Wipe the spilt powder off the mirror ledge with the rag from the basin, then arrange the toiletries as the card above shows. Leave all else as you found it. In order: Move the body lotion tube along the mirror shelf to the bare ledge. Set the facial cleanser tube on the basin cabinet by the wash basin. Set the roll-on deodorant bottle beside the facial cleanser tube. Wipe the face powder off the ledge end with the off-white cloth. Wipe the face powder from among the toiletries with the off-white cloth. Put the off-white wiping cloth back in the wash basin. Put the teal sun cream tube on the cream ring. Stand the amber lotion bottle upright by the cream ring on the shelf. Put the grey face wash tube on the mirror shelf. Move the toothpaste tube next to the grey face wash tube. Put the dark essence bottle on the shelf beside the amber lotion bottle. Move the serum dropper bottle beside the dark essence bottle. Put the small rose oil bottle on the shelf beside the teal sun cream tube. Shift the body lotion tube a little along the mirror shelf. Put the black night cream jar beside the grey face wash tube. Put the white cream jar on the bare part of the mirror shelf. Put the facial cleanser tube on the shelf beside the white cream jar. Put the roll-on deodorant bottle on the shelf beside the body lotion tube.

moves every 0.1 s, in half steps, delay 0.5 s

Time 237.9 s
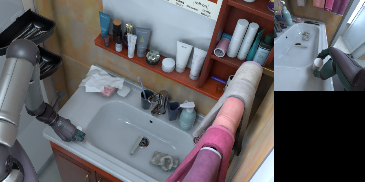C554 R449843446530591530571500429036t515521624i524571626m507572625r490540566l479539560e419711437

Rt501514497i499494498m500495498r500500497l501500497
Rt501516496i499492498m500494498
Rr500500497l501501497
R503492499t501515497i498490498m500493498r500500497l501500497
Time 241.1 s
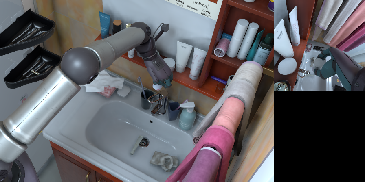C554 R539766464508597523569512429027t515524624i524566626m506567625r490543556l478542551e469681401

R504498499
hold
hold
hold
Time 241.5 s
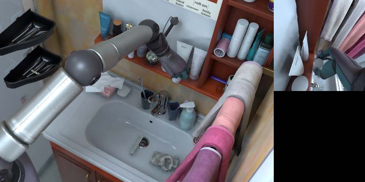C554 R552763469522594528571504430028t514524624i524566626m506567625r490543556l478542551e470686404

R513502504502500494500
R526506511501500490500
R531514514501500490500
R525520514501500492500
R515520507
R506518502
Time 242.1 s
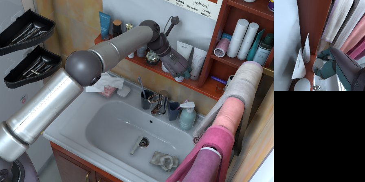C554 R553763470523593528571503430028t514524624i524566626m506567625r490543556l478542551e470687404

hold
hold
hold
hold
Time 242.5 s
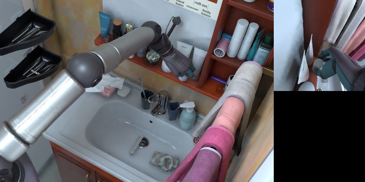C554 R557765472528592529571500430028t514524624i524566626m506567625r490543556l478542551e470693407

hold
R499500496
hold
R497500495
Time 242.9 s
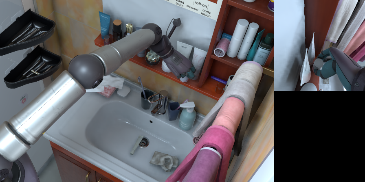C554 R558767473529591529571500430028t514524624i524566626m506567625r490543556l478542551e471694408

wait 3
Rt502514497i499493498m500495498
Rt501505499i500497499m500498499
Rt500499500i500501500m500501500
R499500496t499497500i500503500m500503500
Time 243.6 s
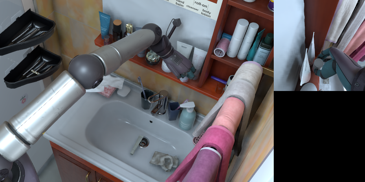C554 R558767473529591529571500430027t514524624i524566626m506567625r490543556l478542551e471694407

Rt499495500i500505500m500505500
Rt500493500i499510500m500508500r500500503l500498504
Rt500497500i499507500m500505500r500499504l500499503
Rt501499500i500503500r500498507l501498506
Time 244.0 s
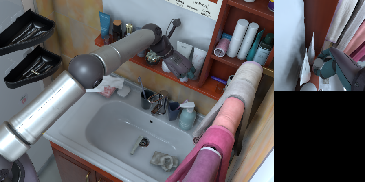C554 R558767473529591529571500430029t515523624i524567626m506568625r490543556l478542551e471694407

Rt501501500l501500503
R499498497r500500503l500500503
Rr500500502l500500502
Rr500500502
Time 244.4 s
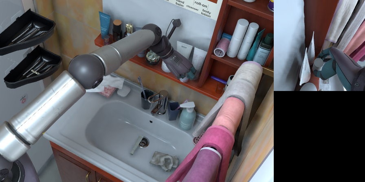C554 R558768473529591529571500430042t514517625i524575626m506574625r490543558l478541553e471694407

hold
Rr500499501l500500501
Rr500499501
hold
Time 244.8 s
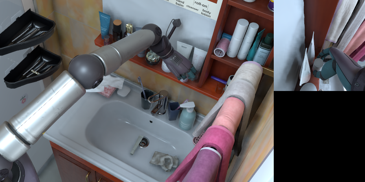C554 R558767473529591529571500430043t515518624i524576626m506575625r490541564l478540558e471694408

Rl501499501
hold
R499496496
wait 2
R492490485
R483482474
R472468457e485430474
R460456443501500503500e479410462
R442448425501500509500
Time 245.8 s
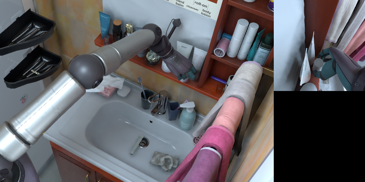C554 R558767473529591529571500430043t515518624i524576626m506575625r490540566l479539560e471694407

R426444411502498513500
R411444404502498513500
R401448403499498508500
R394450405498500499500
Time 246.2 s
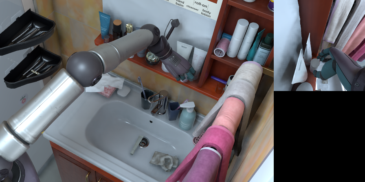C554 R554764468529591529571500430043t515518624i524576626m506575625r490540566l479539560e469685404

R394454411499502491500
R408460422499502489500
R428468437499502491500
R455480458
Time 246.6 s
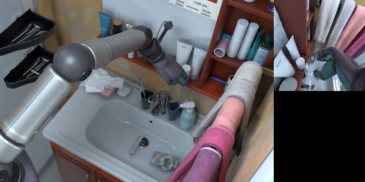C554 R542755454523592530572505430043t515518624i524576626m506575625r490540566l479539560e463666392

hold
hold
hold
hold
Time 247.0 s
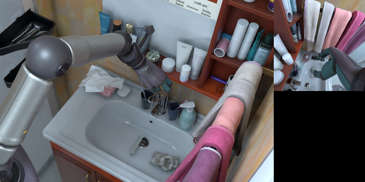C554 R528749442528591530571501430043t515518624i524576626m506575625r490540566l479539560e452652383

hold
hold
hold
hold
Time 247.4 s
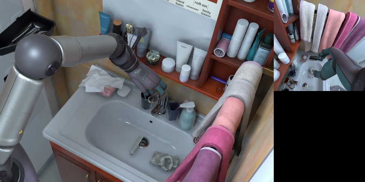C554 R525748439528591529571500430043t515518624i524576626m506575625r490540566l479539560e449650382

hold
hold
hold
hold
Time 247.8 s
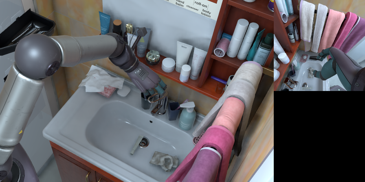C554 R525748439528591529571500430043t515518624i524576626m506575625r490540566l479539560e449650382

hold
hold
hold
hold
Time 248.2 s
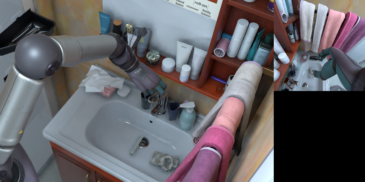C554 R525748439528591529571500430043t515518624i524576626m506575625r490540566l479539560e449650382

done
